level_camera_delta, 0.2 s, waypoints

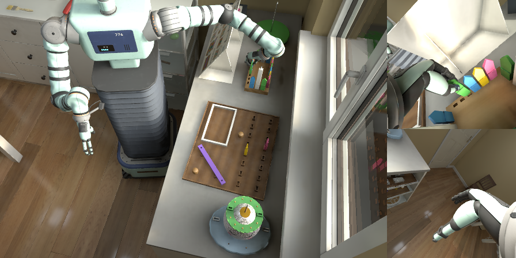R -457 1166 652, 0 100 0, 3 0 -100, 81, tips 13 -10 103, 18 89 104, 3 90 105. L 272 1287 1185, 3 99 14, 96 0 -27, 2, tips 13 -32 104, 18 -47 105, 4 -46 105. Base. Camera 1405, -2 85 52, 100 3 0

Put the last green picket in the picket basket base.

Rt500500500 L502504501498506501498t501490497i500506498m500504498 B500500500
